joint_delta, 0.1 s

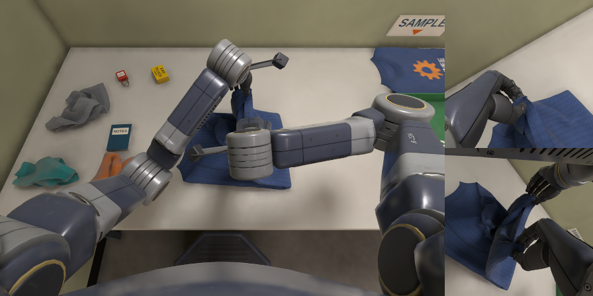R joints 20 66 -97 124 29 -115 90, 359 -68 182, 0 -21 -98, 100 -1 1, 2, tips 16 42 123, 21 60 126, 4 58 125, -12 52 122, -28 54 109. L joints -15 41 -26 82 1 -84 45, 553 -69 183, 0 -21 -98, -100 0 0, 5, tips 17 -41 122, 20 -61 125, 5 -60 125, -13 -56 122, -28 -57 109. Torso joints 639. Base. Head 0 62. Camera 98 3 681, 47 0 -88, 0 -100 0

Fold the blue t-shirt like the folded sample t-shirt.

R504500499503499501500498t502520491i500485495m501493497r500500500l500500500 L498501499499499499502496t501482492i500513495m500507497r500501500l500500500 B501536500
